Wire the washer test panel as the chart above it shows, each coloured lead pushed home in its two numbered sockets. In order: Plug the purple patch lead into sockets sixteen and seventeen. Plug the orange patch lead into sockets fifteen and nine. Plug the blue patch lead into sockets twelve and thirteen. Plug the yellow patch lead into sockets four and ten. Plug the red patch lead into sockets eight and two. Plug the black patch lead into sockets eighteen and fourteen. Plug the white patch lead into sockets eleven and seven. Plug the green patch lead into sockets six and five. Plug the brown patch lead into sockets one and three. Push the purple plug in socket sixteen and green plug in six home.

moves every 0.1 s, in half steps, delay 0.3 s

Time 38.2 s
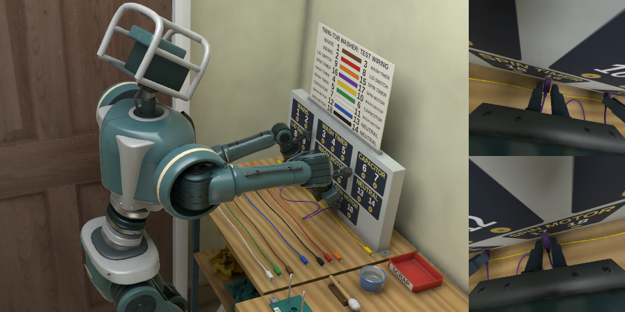C530 R595777663542584535541517410017e560696578 L579777699552585507540483410017e480749676

R480482466497518501500 L450484526500470500500
R487488466496522502500 L454488534501464503500
R488490468494524501500 L458490536501464503500
R490488469496524499500 L457490538500462500500
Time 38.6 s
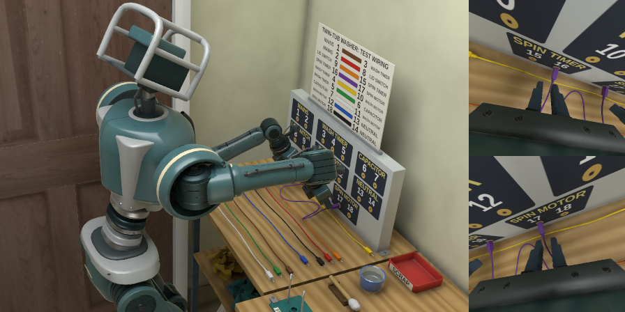C530 R588771656545584531534517407017e562690573 L568772700551585513550483415017e474754675

R491490467497524501500 L457490538500462500500
R492490465497526501500 L458490536501464503500
R491490464496528499500 L456490535501464503500
R490492459496530499500 L455492530500464500500
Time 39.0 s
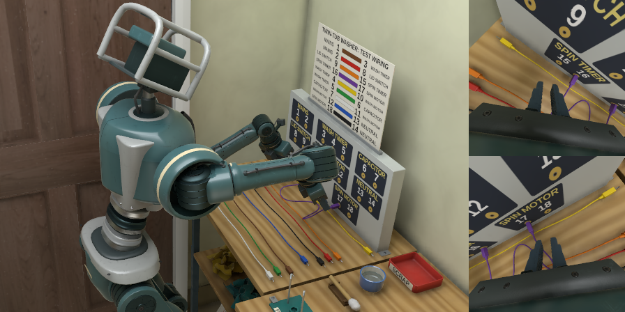C530 R586769649549584521517514402017e562687572 L558769708545585527572483433017e470757674

R488496455496532499500 L458496522500468500500
R488498448494534501500 L460498516502470501500
R487498445494536501500 L459498513502472501500
R487498445494536501500e498490499 L459498510500472500500
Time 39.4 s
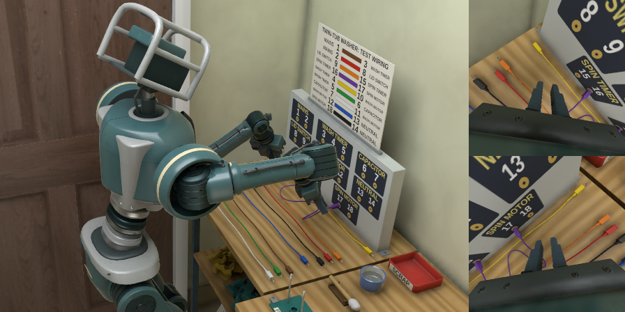C530 R584767640553585508495512401017e562685571 L549768715536586537587484454017e468758674

R487498445493538500500e498492499 L458498512499472502500
R486498446493538500500 L460498511499472502500
R486498446494538501500 L459498510502472501500
R485498444496538499500 L459498510502472501500e487504501
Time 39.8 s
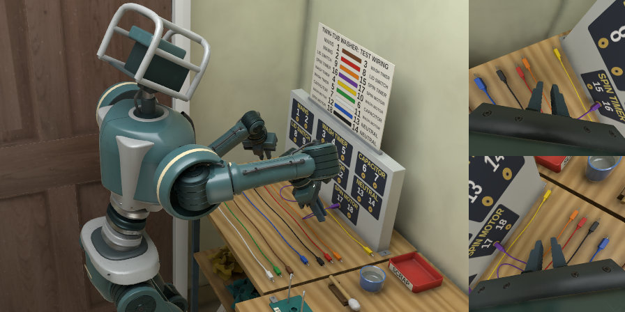C530 R581767628552585490469508405017e562683569 L540767718526586545595484474017e466760672

R484498445496536499500 L458498512500472500500
R488500448494536501500 L462500513500472500500
R493502451493538500500 L465502515501472503500
R506508460493538500500 L478508521501470503500
